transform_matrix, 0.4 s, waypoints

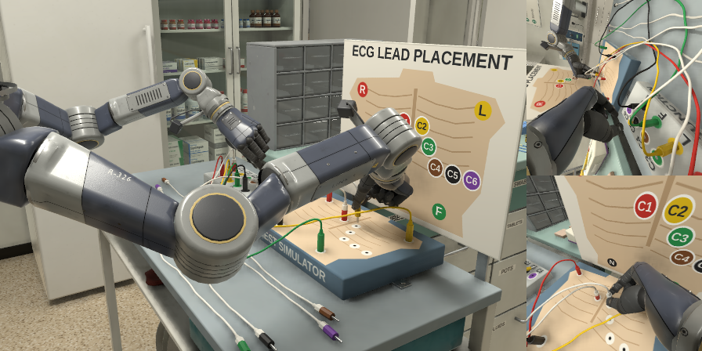R 693 -204 93, -10 56 -82, 98 18 0, 0, tips 14 35 126, 16 56 127, 7 44 67, -10 42 60, -21 40 54. L 641 92 96, 57 -7 -82, 11 99 -1, 5, tips 15 -33 125, 16 -61 125, 6 -43 74, -10 -40 66, -22 -39 60. Base. Camera 108 -844 422, 48 82 -31, 86 -51 -1
right matrix: -0.144 0.984 -0.103 0.693 0.810 0.177 0.559 -0.204 0.568 -0.003 -0.823 0.093; gripper: 0.000; thumb: 0.014 0.035 0.126; index: 0.016 0.056 0.127; middle: 0.007 0.044 0.067; ring: -0.010 0.042 0.060; little: -0.021 0.040 0.054
left matrix: -0.815 0.110 0.568 0.641 0.086 0.994 -0.068 0.092 -0.572 -0.007 -0.820 0.096; gripper: 0.005; thumb: 0.015 -0.033 0.125; index: 0.016 -0.061 0.125; middle: 0.006 -0.043 0.074; ring: -0.010 -0.040 0.066; little: -0.022 -0.039 0.060
base: 0.000 0.000 0.000

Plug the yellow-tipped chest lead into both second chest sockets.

right thumb: 0.017 0.047 0.123; index: 0.017 0.047 0.124
left matrix: -0.808 0.118 0.577 0.641 0.095 0.993 -0.070 0.092 -0.581 -0.002 -0.814 0.086; thumb: 0.015 -0.032 0.125; index: 0.016 -0.061 0.126; ring: -0.010 -0.040 0.065; little: -0.021 -0.039 0.060
